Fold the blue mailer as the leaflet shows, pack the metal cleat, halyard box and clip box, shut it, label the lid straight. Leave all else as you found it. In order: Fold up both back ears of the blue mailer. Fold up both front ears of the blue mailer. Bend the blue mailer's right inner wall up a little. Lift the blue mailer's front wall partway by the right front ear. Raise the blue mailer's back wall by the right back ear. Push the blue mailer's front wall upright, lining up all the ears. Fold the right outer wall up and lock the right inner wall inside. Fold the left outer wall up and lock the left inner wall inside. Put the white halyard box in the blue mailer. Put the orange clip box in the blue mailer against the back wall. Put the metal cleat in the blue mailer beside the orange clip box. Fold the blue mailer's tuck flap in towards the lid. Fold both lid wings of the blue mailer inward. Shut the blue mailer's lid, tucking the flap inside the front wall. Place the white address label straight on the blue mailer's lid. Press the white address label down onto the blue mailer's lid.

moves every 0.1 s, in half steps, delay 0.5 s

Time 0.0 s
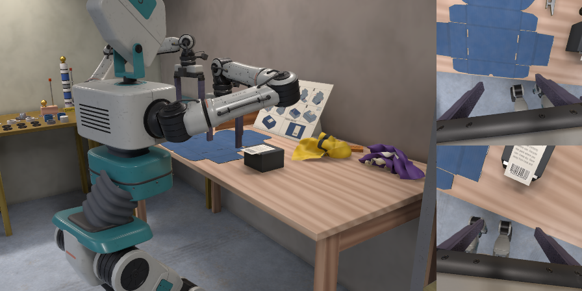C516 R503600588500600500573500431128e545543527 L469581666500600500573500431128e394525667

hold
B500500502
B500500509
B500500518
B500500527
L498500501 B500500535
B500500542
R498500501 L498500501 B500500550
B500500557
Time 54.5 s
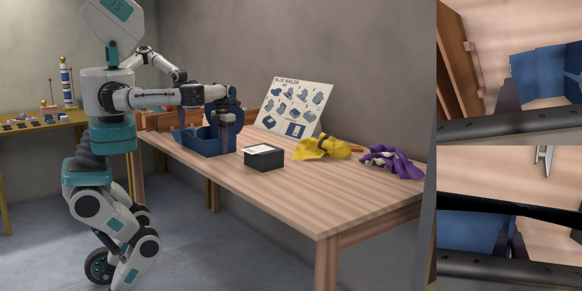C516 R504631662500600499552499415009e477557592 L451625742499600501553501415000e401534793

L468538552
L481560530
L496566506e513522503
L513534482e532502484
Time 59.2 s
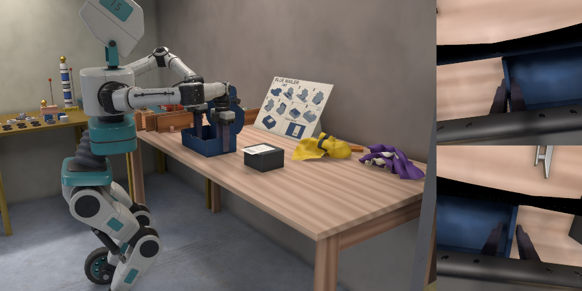C516 R503627662500600500552500415034e477555592 L473628711500600501553501415009e429535765

R431492559542452477500e474514435
R423506566546446475500
R418510568546446475500
R416510574547446474500
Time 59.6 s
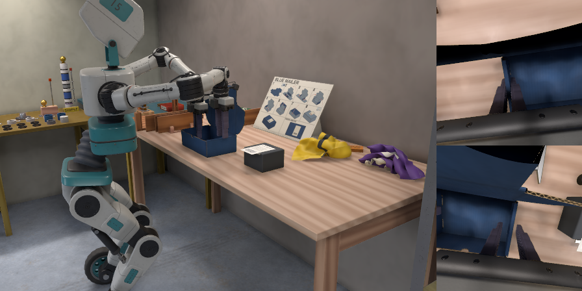C516 R502612664502600503555501416027e475549591 L474628711500600502552501415009e429535765

R416508583547446474500
R421508596542452477500
R428510601536460482500e523536533
R447516581525470487500 Le510500484
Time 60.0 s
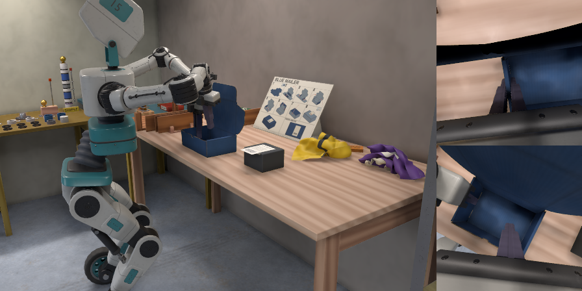C516 R488606675513594533580510441000e471551579 L474628711500600501552501415009e429536765

R470522551516482492500
R489524523510492497500
R499526503
R505524493500500500500
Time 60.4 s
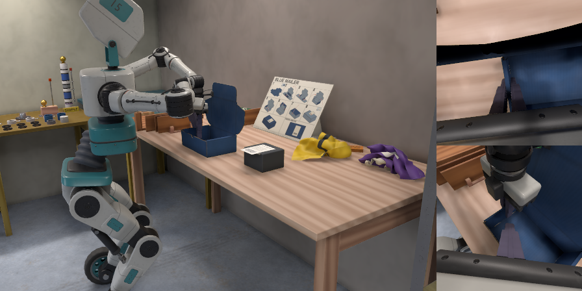C516 R472608690512577563597506475000e469561574 L474628711500600501552501415009e429536765

R508534489
R511540486
R512546485
R512550485 L496518502
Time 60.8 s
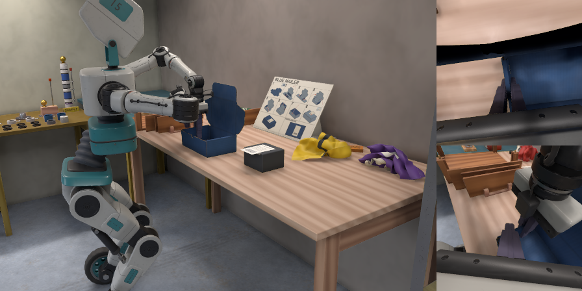C516 R461611706504564577600500494000e472567580 L474628711500600501552501415009e429535764

R514554484
R514556484 L496518504
L496518504504498504503
hold
